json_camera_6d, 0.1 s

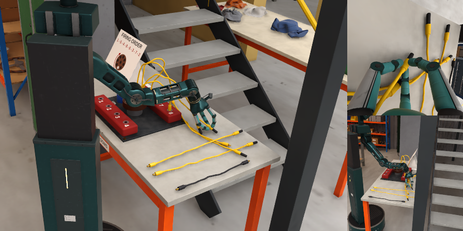R 173 52 2066, 46 85 27, 12 24 -96, 13, tips 0 -14 152, 14 8 152, -12 7 152. Base. Camera 1952, 6 -87 -50
{"arm": {"position": [0.173, 0.052, 2.066], "rotation": [0.879, -0.476, -0.011, 0.119, 0.241, -0.963], "gripper": 0.013, "thumb": [0.000, -0.014, 0.152], "index": [0.014, 0.008, 0.152], "middle": [-0.012, 0.007, 0.152]}, "base": [0.000, 0.000, 0.000]}

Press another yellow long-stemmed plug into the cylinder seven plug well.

{"arm": {"position": [0.173, 0.052, 2.066], "rotation": [0.880, -0.475, -0.010, 0.119, 0.241, -0.963], "gripper": 0.000, "thumb": [0.000, -0.005, 0.147], "index": [0.001, 0.000, 0.144], "middle": [0.001, -0.001, 0.144]}, "base": [0.000, 0.000, 0.000]}
